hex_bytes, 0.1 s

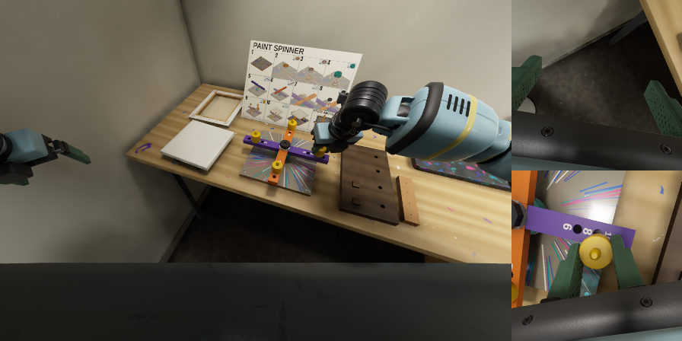R 204 393 380, -4 94 35, 100 1 9, 30. L -461 313 241, -22 90 38, 86 0 51, 110. Base. Head 0 53. Camera 505, 0 80 60, 100 0 0

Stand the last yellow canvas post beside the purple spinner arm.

8267FF82E800800800FF8800800800800800800000800800800800800
